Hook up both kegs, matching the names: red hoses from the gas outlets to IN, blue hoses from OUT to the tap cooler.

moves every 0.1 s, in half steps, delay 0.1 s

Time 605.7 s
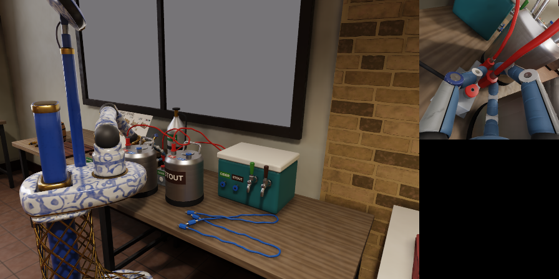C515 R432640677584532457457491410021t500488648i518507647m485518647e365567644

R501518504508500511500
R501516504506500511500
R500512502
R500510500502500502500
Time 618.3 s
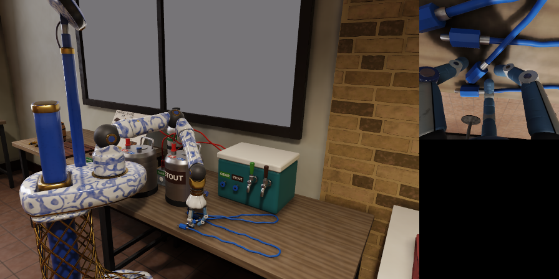C515 R487680552494600498552501415037t500455646i515509646m485509646e459569611

Rt500520504
Rt500520503
Rt500523498
Rt500526495
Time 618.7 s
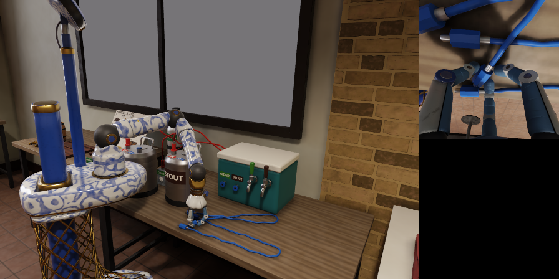C515 R487680552494600498552501415025t500475650i515509646m485510647e459569611

Rt500528492m501496499
Rt500531488i499496500m503490498
Rt500536481i499490499m504482496
Rt500537474i499483497m505473493
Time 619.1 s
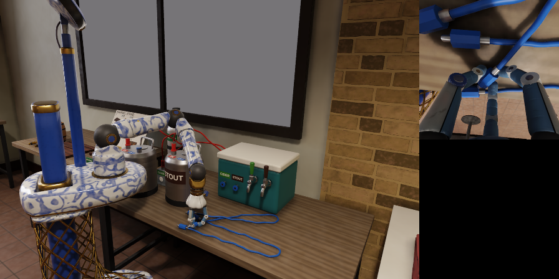C515 R487679552494600498552501415024t500488651i515516648m484518648e459569611

Rt500533475i498475494m507471492
hold
hold
hold
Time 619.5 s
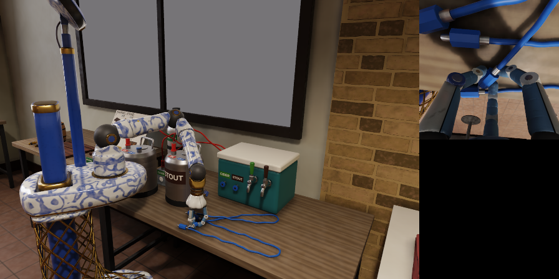C515 R487680552494600498552501415023t500488649i516515648m484518648e459569611

hold
R500472500
R504440499503496504500
R513422493507484517500e501466485
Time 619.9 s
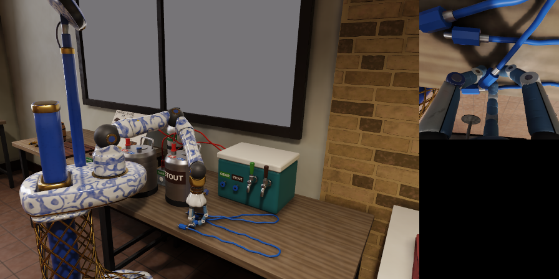C515 R487676552494600498552501415023t500487649i516514648m484518648e459567611

R523420483510470529500e515484471
R531442480504452532500
R537468483501440526500
R540486486496434519500
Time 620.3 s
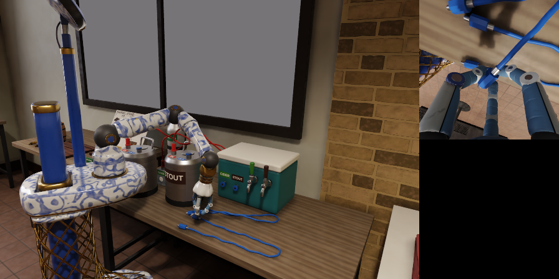C515 R491662549476597498571516432023t500487649i516514648m484518648e460563607

R540488488495432515500t500508495i498490497e504524501
R541490492492430512500t500512492i498485495
R539490492492430510500t500518489i497481493
R539490492491432508500t500529483i499481493
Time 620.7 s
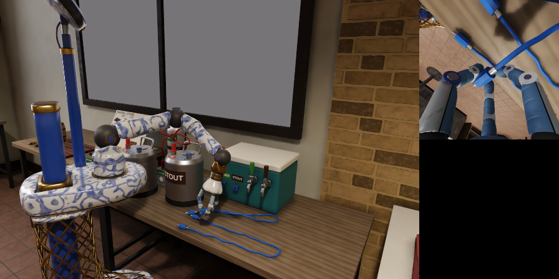C515 R500659546471594480593523473022t500480650i514510646m482509648e462567606

R539490492491432506500t500539477i501481494
R540490494493430505500t500539476i502480495e486504523
R536490497493430505500e484496523
R535490499493430503500e482484522
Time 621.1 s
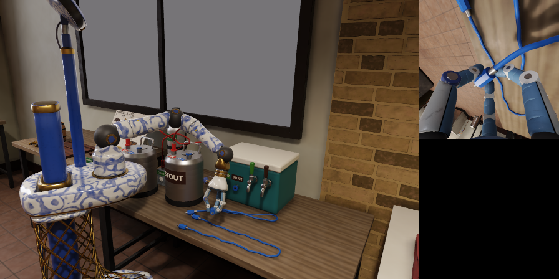C515 R509657544480591463594528520022t500482649i514510646m483511648e460568610

R531488502494430501500e479472520
R528486507496430501500e476464521
R525486512496430499500
R522488518497430496500
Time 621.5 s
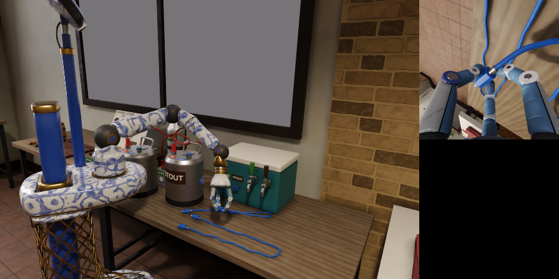C515 R516655544501589454572531562022t500482649i515510646m483512648e456563614

R518486521499430494500
R515486526501432494500
R510486531503432493500
R506486540504430491500
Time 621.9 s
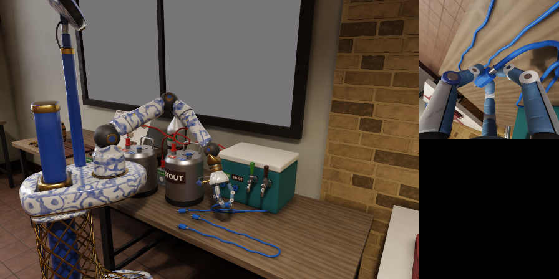C515 R520653550526588461534529589022t500482649i515510646m483512648e452548611

R501484547508430490500
R496484554509430494500
R495482560509430496500
R489484567509430502500
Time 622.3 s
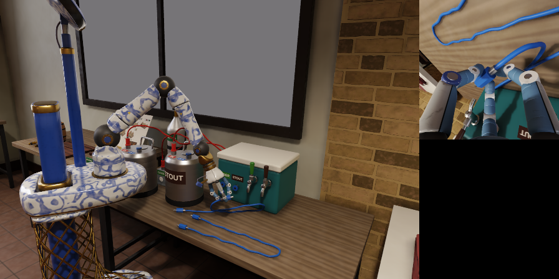C515 R521650561545588484487525596022t500482649i515510646m483512648e452527585

R484486572506430511500
R473494581504432522500
R462500587500436531500
R458508596493442538500e505510538
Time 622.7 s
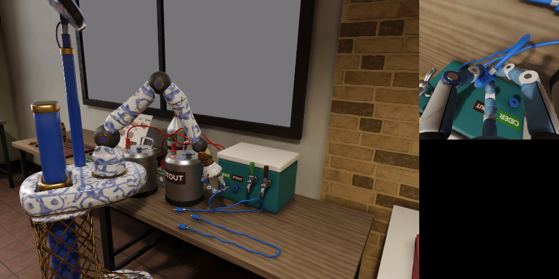C515 R516648578539592508441518578022t500482649i515510646m483512648e450521567

R459518604490446543500e515524568
R479532602490458534500e528544572
R501542591492474524500e535558563
R515540568494488513500
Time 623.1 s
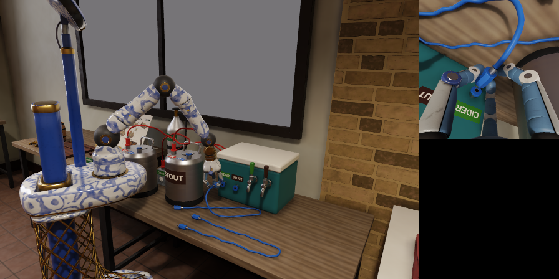C515 R509653599511599510415504552022t500483649i516509646m484513648e453526578

R521532545499496504500
R514518522
hold
hold
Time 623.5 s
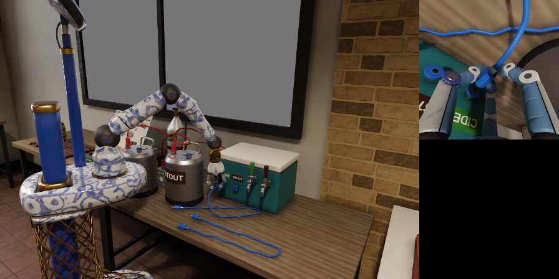C515 R513658607507599509413501549022t500483649i516509646m484513648e458535585

hold
hold
R500500500
R500502502502500500500
R503504507504500497500
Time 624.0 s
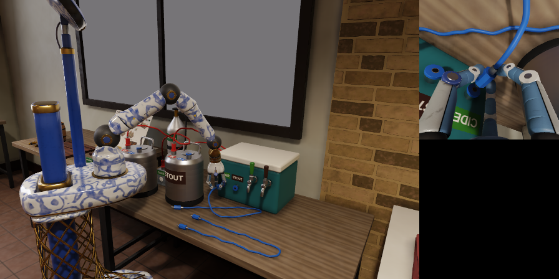C515 R513658607507599509413501549022t500483649i516509646m484513648e458535585

R504504511505502495500
R503504514507502495500
R504504511507502497500
R503502507
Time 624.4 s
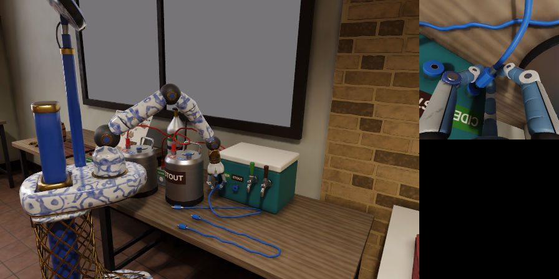C515 R513659610510599514413502550022t500483649i516509646m484513648e458535584

R505500507
R503500507
R505500507
R506500509
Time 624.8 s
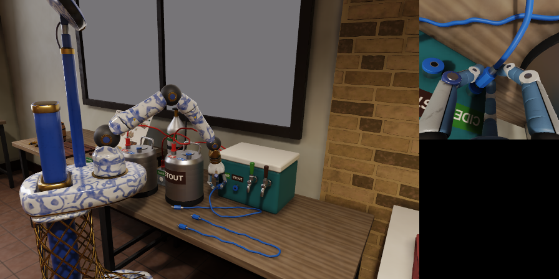C515 R514660611510598515414502550022t500483649i516509646m484513648e459536584

R509500513500504500500
R509498515500510500500
R509498517500514500500
R509500515500516500500
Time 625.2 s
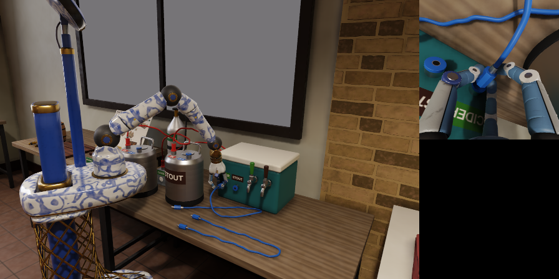C515 R516660613511598514416502555022t500483649i518508647m486514648e459537586

R510500518502516498500
R512500520502516498500
R510498520502512500500
R509498517500506500500
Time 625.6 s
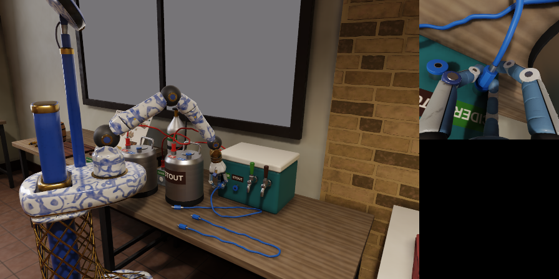C515 R517660614513598512423502564022t500483649i521506647m490516647e458537589

Rt500512497i492504500
Rt500520493i487506498
Rt500529489i482508497
Rt500534484i477506493
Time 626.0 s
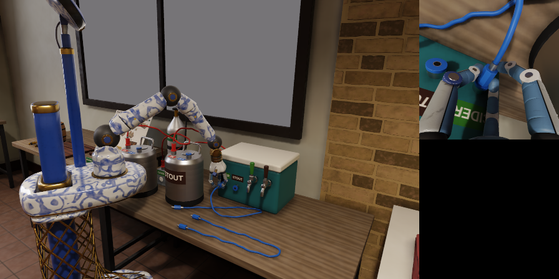C515 R517660615512599512424502565022t500482651i518512648m492514646e458538590

R503500504502494500500t500538478i482497492
R497500496500480500500t500542470i493489494
R493498493500474500500
R493498495500484500500t500511493i520486503
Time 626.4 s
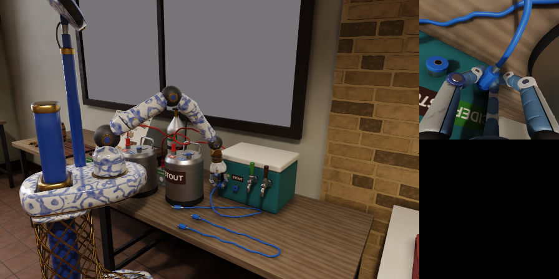C515 R517660614512598513418502557019t500486650i503518644m489517647e459538588

Rt500515489i525489504
Rt500520485i530492505
R500498498500500500500t500530479i525488501
Rt500537475i503495500
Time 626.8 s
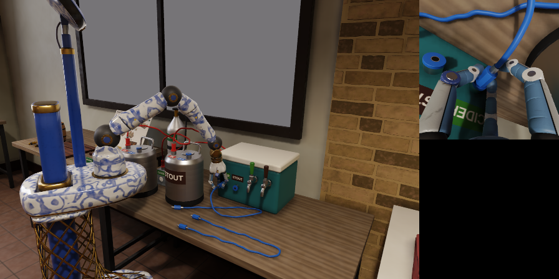C515 R517660615511598514415502553027t500482649i528508648m488513647e459537586

Rt500524487i494499499m504487496
R494496499t500503500i494502500m500496500
R490494500t500497501i496501499m499498500
R487494498t500497501i499501500m498499500
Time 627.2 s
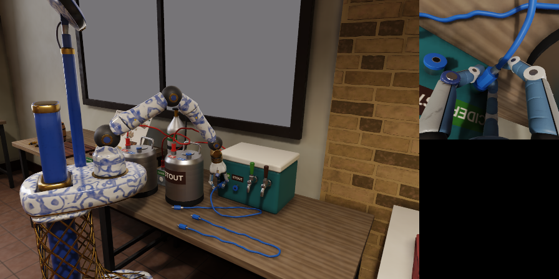C515 R517660614511598514415502553029t500482649i528509649m488515647e459538586

R487494498t500498499i502502499m498500499
R487492498t500499499i503502500m498501500
R489486496t500494498i504505500m493502500
R492474489500502500500t500491497i505508500m489503500
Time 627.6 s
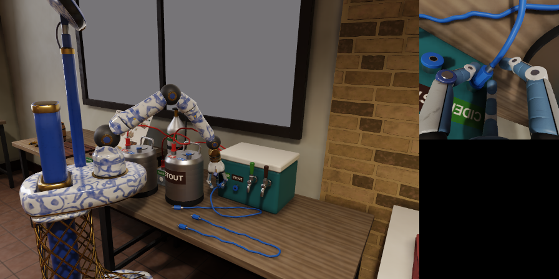C515 R514659614511598514415502553036t500474650i529510648m485515647e458536586

R493458483500508500500t500493496i502506499m490501500
R489440476501520504500t500497498i499503499e468456494
R486438468504534509500t500501500i496500499e466456494
R484456460505550515500t500502501i496499500e476468492
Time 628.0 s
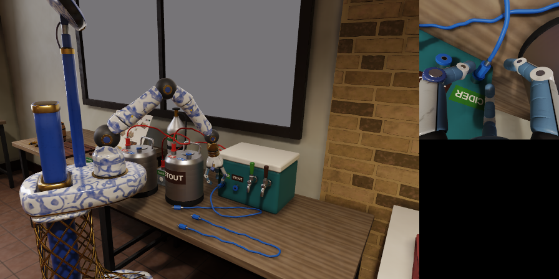C515 R512649610511598514421500562049t500467646i531517647m475516647e453529584

R485476456506562519500i496498499m499499499
R487486454506568519500t500501500
R487490454506568519500i498499500
R485492456504568522500i499500500
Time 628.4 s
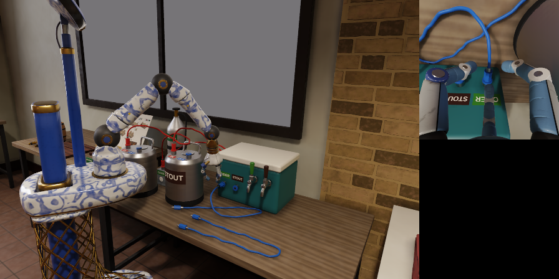C515 R509644601506599514457489590045t500469647i527515646m474515646e450524582

R484496460504566522500
R485498464502566522500
R483498467502566522500
R484498469502566522500
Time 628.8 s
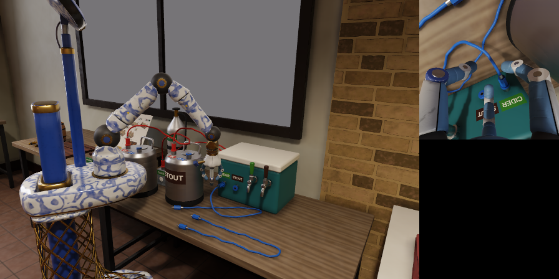C515 R505643592498599516507484598045t500469647i526515646m474515646e449523581

R483500467500566522500e501504506
R482500469500566522500
R482500473500566522500
R482502473500566522500
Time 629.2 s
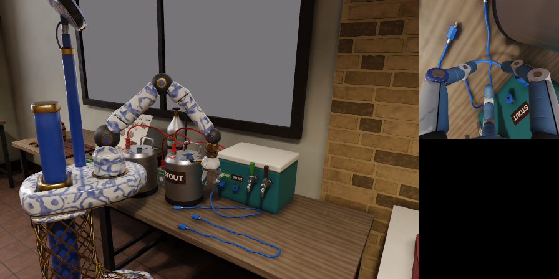C515 R501643586491598520555488583045t500469647i526515646m474515646e450524581

R482504473498566523500
R481504473499566525500
R479504476498566523500
R477504476498566521500
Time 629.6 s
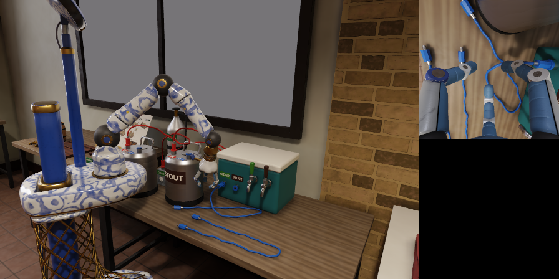C515 R497643581486596525588501547045t500469647i526515646m474515646e451525580

R475504478498566521500e501502504
R473504479496568519500
R470504481493568518500
R466504484491566516500
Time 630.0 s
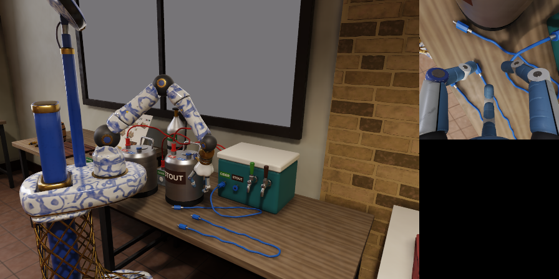C515 R492644576486594530599515499045t500469647i526515646m474515646e451525580

R465506486489566514500
R459508488486566511500
R456508492481566508500
R450510495477566509500
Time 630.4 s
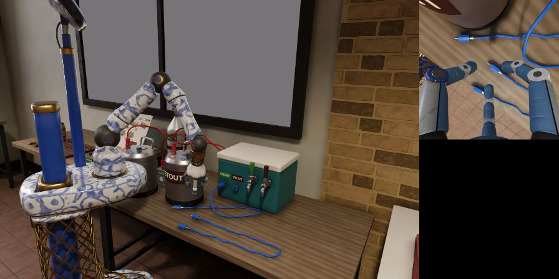C515 R484646573491596527584522451045t500469647i526515646m474515646e448522583

R447514500475564507500e465488550
R445520502473564505500e467496559
R444532505473562505500e478510563
R448554506475556507500
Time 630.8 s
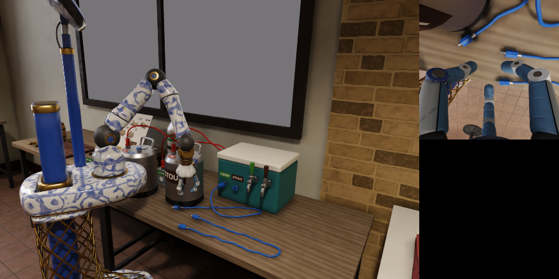C515 R473649573496599512551512415045t500469647i526515646m474515646e441519592

R460568506478546504500
R476566505486528503500
R489550504494512501500
R496526503
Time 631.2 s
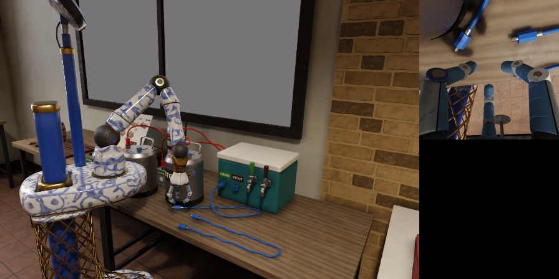C515 R465662574495600500525501403045t500469647i526515646m474515646e443527602

hold
R500500500
hold
Rt500482500i489493500m511494500
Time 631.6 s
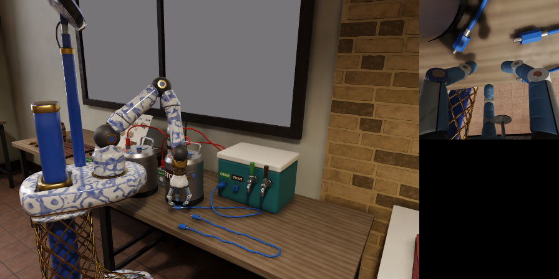C515 R465665574495600500524501403045t500469647i526515646m474515646e445529602

Rt500462500
Rt500474502
Rt500485501
Rt500491501m502499500
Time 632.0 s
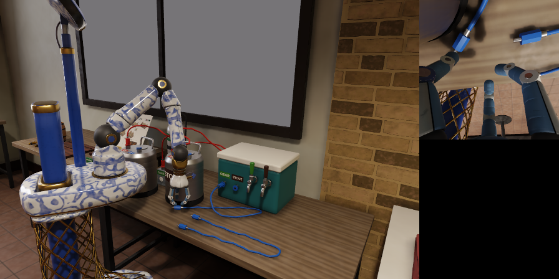C515 R465664574495600500524501403050t500439648i516509647m484509646e445529602

Rt500490500i499500500
Rt500489499
Rt500489499
Rt500490498
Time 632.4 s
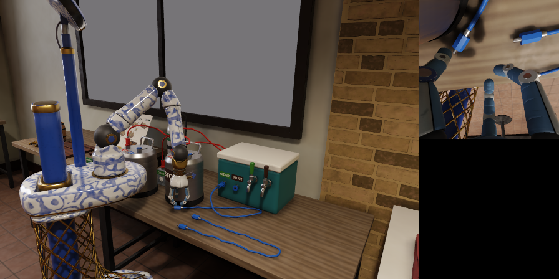C515 R465664574495600500524501403056t500427648i515509647m485509646e445529602

Rt500492498
hold
hold
R491530506
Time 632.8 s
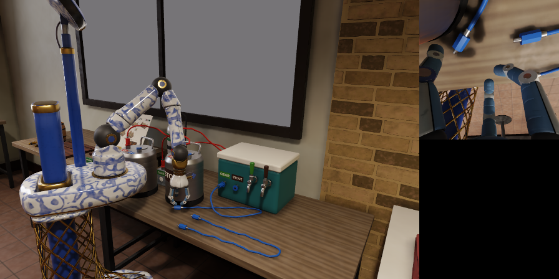C515 R465664574495600500524501403063t500417646i515509647m485509646e445529602

R482562510
R483568509
R491556504
R496540501
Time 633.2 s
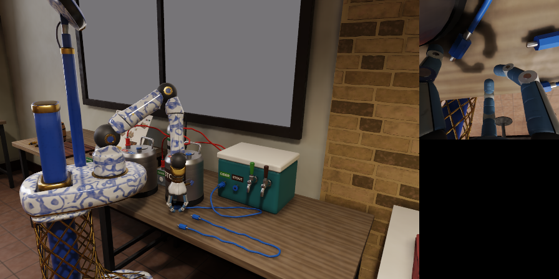C515 R463676576495600499524501403063t500417646i515509647m485509646e452535600

R498526500
R504512497500498500500
R508504490
R513500483
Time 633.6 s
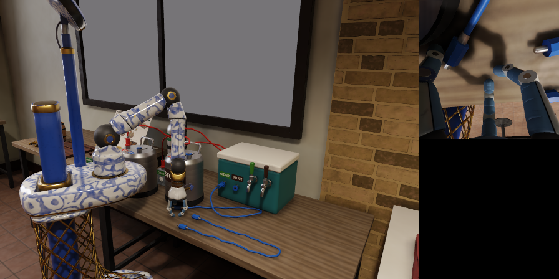C515 R463681575495600499525501403062t500417646i514508646m485509646e455541600

R515500481i501502501
R510500488i502502501
R505500495i502503502
Ri503503502
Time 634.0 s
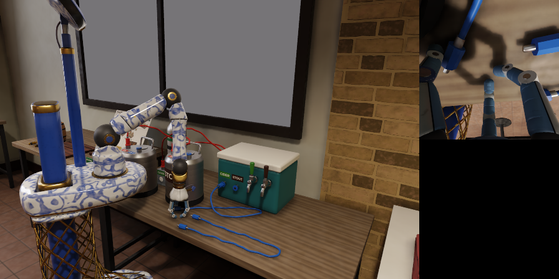C515 R465681572495600500525501403062t500417646i514508646m485509646e457541598

Ri504503502
R502500498i505504502
R509498496i506504503
R517494495
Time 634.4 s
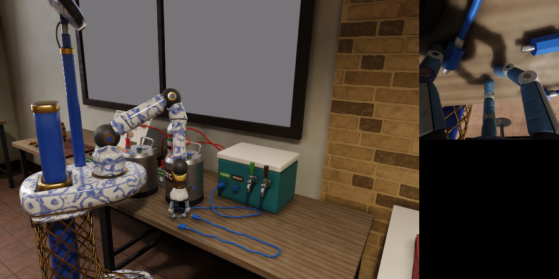C515 R465680572495600499525501403063t500417646i515509647m485509646e457541598

R513496495i504502502
R506498499i500499499
Ri496497497
Ri496497497
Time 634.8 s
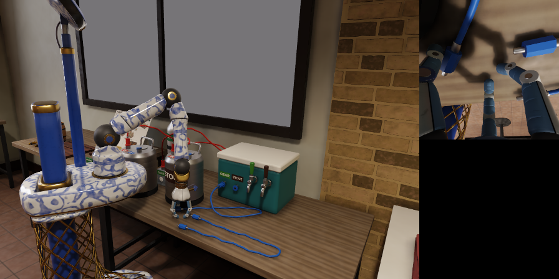C515 R468680571495600499525501403066t500417646i518511648m485509646e457541598

Ri497498499
Rt500507501
Rt500524504
Rt500530504
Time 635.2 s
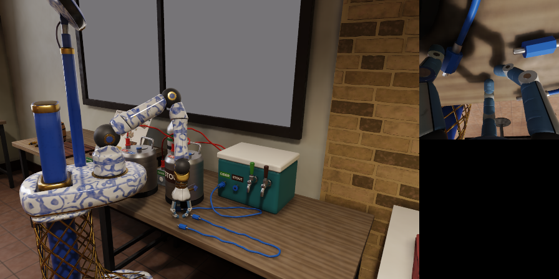C515 R468680572495600499525501403060t500421647i515509647m485509646e457541598

R500500500t500529501
Rt500523497
hold
hold
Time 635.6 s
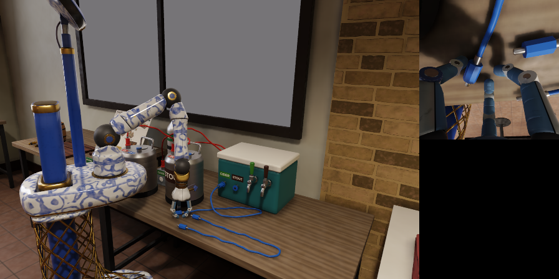C515 R468680572495600499525501403036t500457648i515508647m485509646e457541598

hold
hold
hold
R502500502499488506500
R505500503498476511500
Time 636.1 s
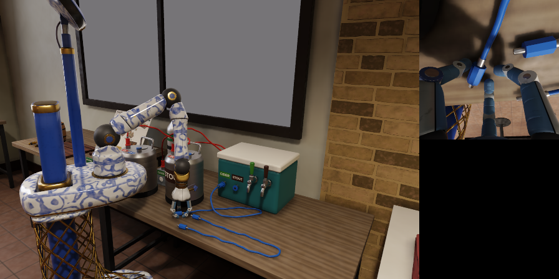C515 R468680572495600499525501403034t500460647i515508647m485509646e457541598

R505500505498470513500
R505500505498472513500
R504500501500482510500
hold
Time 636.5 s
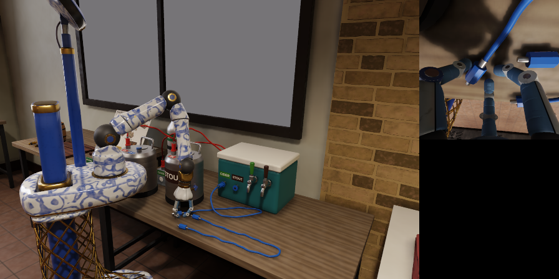C515 R468680572487599497543503410033t500460647i515508647m485509646e456545603

hold
R498500500
hold
hold
